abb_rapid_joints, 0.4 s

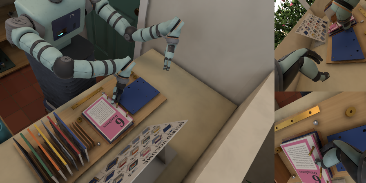R joints 98 28 -89 76 116 -126 8, 558 -136 62, 26 -91 -32, -7 31 -95, 8, tips 11 31 103, 16 52 105, 2 51 105. L joints 75 13 22 66 81 -137 4, 659 176 167, 0 0 -100, -53 85 0, 39, tips 12 -14 104, 18 -65 105, 4 -65 106. Torso joints 181. Base. Camera 910 -554 858, -29 55 -78, 81 58 10
T_ROB_R: MoveAbsJ [97.9,27.8,-89.0,75.9,115.8,-125.8,8.3], vmax, fine, tool0;
T_ROB_R: g_MoveTo 7.7;
T_ROB_R: Set_thumb [11.5,30.9,103.1];
T_ROB_R: Set_index [16.3,51.5,105.2];
T_ROB_R: Set_middle [2.4,51.1,105.3];
T_ROB_L: MoveAbsJ [75.5,13.5,21.5,66.0,80.9,-136.7,4.2], vmax, fine, tool0;
T_ROB_L: g_MoveTo 39.3;
T_ROB_L: Set_thumb [12.3,-13.6,104.0];
T_ROB_L: Set_index [17.7,-65.5,105.2];
T_ROB_L: Set_middle [3.6,-65.5,105.6];
Set_torso [181.0];
Set_base [0.0,0.0,0.0];

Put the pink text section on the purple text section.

T_ROB_R: MoveAbsJ [99.6,25.9,-88.2,74.3,118.1,-126.1,8.7], vmax, fine, tool0;
T_ROB_R: g_MoveTo 7.9;
T_ROB_R: Set_thumb [11.5,30.5,103.2];
T_ROB_R: Set_index [15.3,51.6,105.2];
T_ROB_R: Set_middle [2.4,50.4,105.5];
T_ROB_L: MoveAbsJ [75.4,13.5,21.5,66.0,81.0,-136.8,4.2], vmax, fine, tool0;
T_ROB_L: Set_thumb [12.4,-13.4,104.0];
T_ROB_L: Set_index [17.7,-65.7,105.2];
T_ROB_L: Set_middle [3.6,-65.7,105.6];
Set_base [0.0,-0.1,0.0];
